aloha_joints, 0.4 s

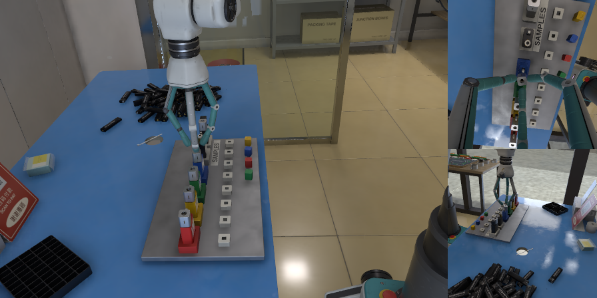R joints 103 35 -101 115 91 -81 -88, 561 -76 116, 0 0 -100, -97 23 0, 23, tips 0 -19 199, 15 9 199, -15 9 199. Torso joints 248. Base. Camera 338 584 538, 20 -82 -54, -98 -20 -6
[1.804, 0.618, -1.760, 1.998, 1.587, -1.415, -1.537, 0.13, 0.000, -0.019, 0.199, 0.015, 0.009, 0.199, -0.015, 0.009, 0.199, 0.248, 0.000, 0.000, 0.000]

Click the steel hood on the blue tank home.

[1.781, 0.617, -1.772, 1.993, 1.562, -1.401, -1.610, 0.18, 0.000, -0.022, 0.200, 0.019, 0.011, 0.200, -0.020, 0.011, 0.200, 0.248, 0.000, 0.000, 0.000]
